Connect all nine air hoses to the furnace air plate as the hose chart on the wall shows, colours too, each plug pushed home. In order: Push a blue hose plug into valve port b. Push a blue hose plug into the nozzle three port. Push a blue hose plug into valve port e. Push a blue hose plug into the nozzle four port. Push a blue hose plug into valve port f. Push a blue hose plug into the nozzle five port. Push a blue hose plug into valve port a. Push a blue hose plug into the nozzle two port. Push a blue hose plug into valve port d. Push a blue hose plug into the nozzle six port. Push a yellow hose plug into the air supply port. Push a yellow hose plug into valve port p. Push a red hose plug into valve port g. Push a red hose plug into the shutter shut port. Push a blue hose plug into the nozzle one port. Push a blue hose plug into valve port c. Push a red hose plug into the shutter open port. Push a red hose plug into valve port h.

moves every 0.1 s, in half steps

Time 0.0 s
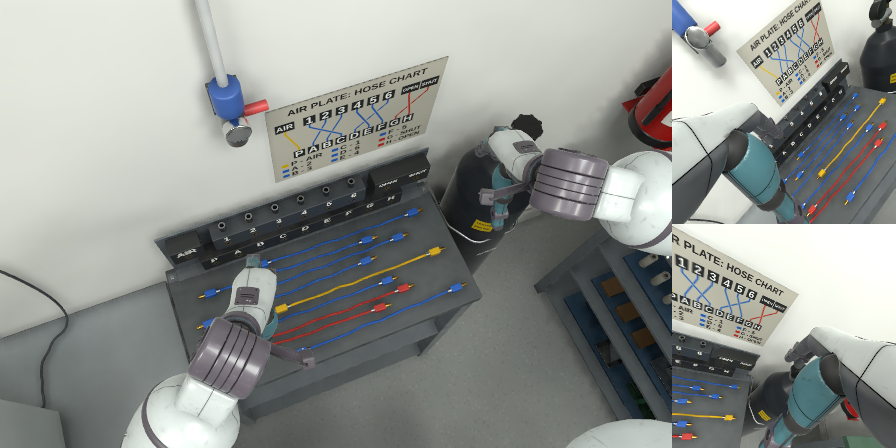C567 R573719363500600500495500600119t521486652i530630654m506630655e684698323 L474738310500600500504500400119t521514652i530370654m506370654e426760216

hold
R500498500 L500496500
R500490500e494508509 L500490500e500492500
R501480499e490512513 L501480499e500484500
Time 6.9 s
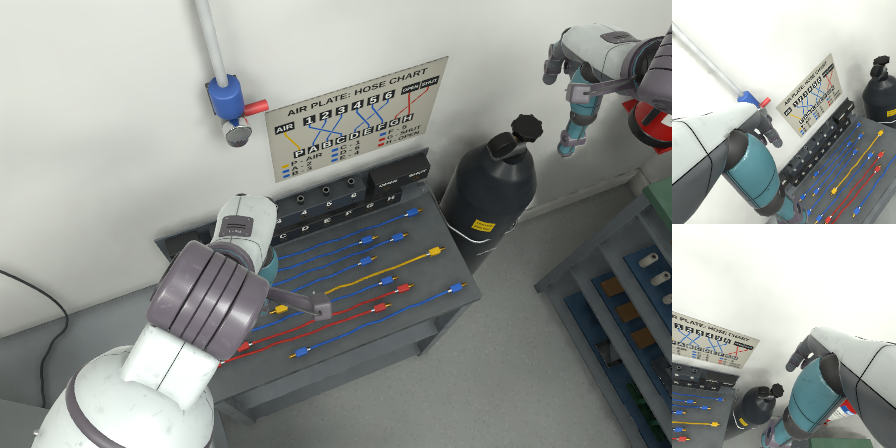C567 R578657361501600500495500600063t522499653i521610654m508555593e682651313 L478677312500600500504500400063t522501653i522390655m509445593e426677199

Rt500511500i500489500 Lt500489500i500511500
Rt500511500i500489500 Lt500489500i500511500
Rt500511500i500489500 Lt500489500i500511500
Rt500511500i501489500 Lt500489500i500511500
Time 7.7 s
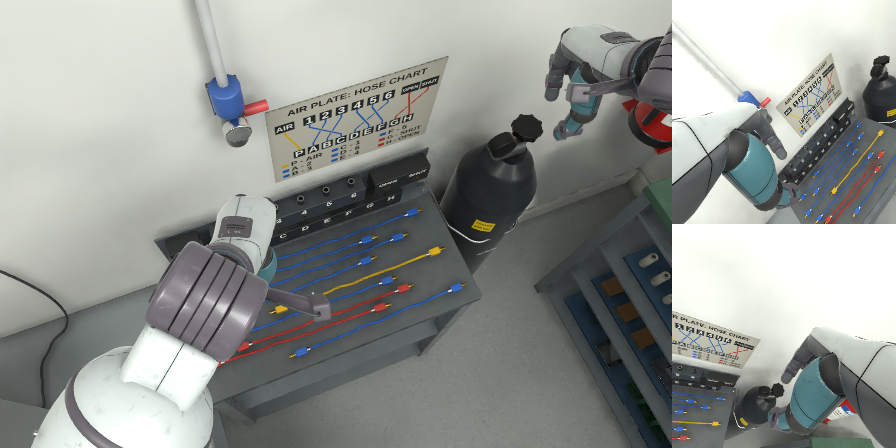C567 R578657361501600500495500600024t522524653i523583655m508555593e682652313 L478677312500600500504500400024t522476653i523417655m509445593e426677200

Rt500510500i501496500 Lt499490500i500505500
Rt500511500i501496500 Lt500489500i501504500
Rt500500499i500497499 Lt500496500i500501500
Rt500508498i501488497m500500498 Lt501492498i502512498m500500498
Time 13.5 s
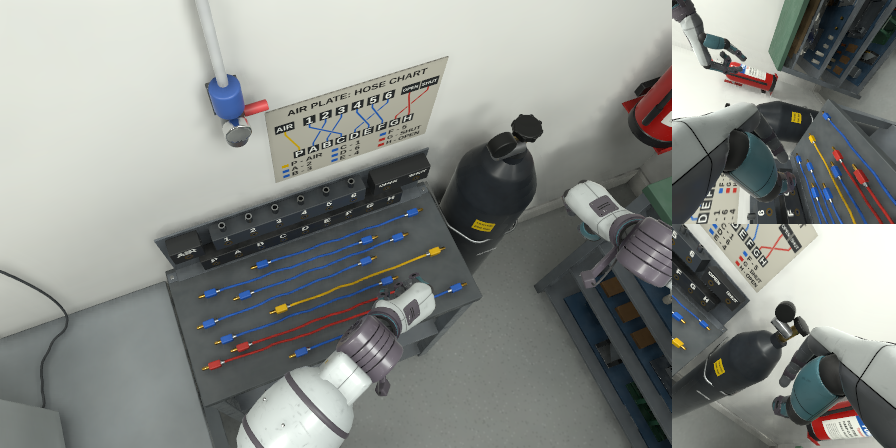C567 R625750360527594522460490591006t522539653i524577655m508554593e723731278 L536774331480581555409505460007t522461653i523423655m509445593e446742209

R540560458505490486500e533538440
R538554458505490486500e532534442
R536548460505490486500e529528442
R532544461504490487500e526524444
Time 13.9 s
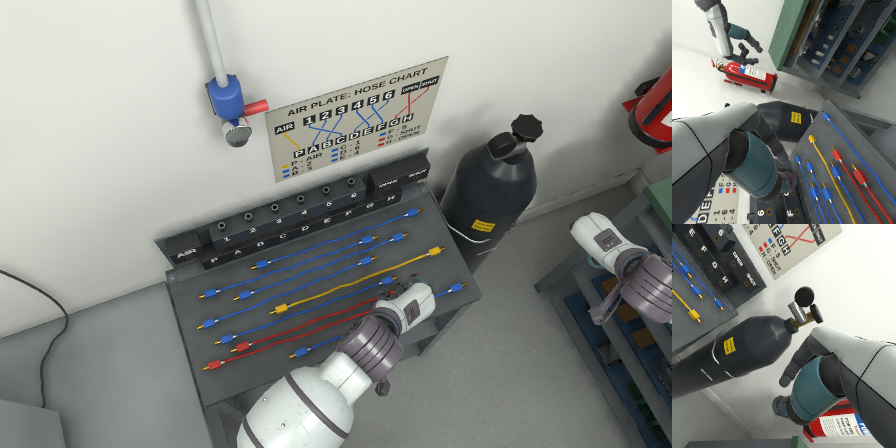C567 R633761351534590528452491587006t522539653i524577655m508554593e730738266 L536774331480581555409505460007t522461653i523423655m509445593e446742210

R529540461504492487500e525520449
R528536463504492487500e523518453
R525528466503492489500e522514454
R522526469503492491500e521510459
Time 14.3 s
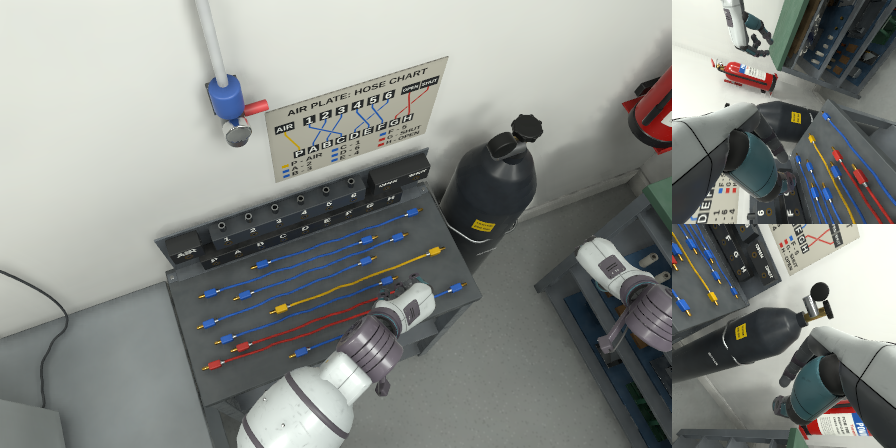C567 R639769344540586533446492584006t522539653i524577655m508554593e735742255 L536774331480581555409505460007t522461653i523423655m509445593e446742210

R518522470503494491500e516508463
R517520471503494491500e514508469
R514512477503494491500e512504473
R511514480501496493500e510504479
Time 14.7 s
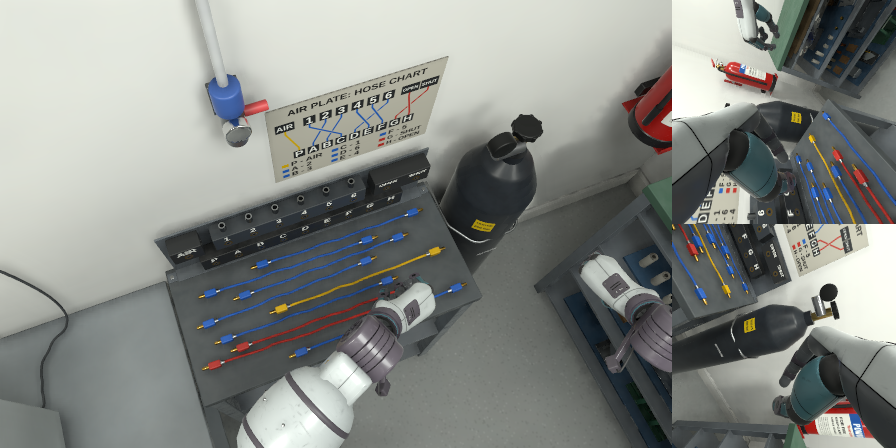C567 R643773338543582537442494581006t522539653i524577655m508554593e738743248 L536774330480581555409505460007t522461653i523423655m509445593e446742210

R510508487501498496500e507500484
R507508490500498497500e504502487
R504504493500498497500
hold
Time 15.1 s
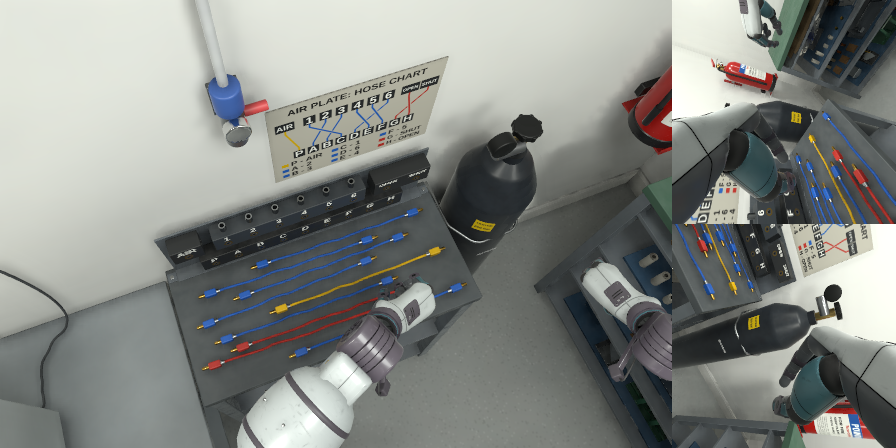C567 R645774336545581538440495580006t522539653i524577655m508554593e739743245 L536774331480581555409505460007t522461653i523423655m509445593e446742210

hold
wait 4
R497500500
hold
hold
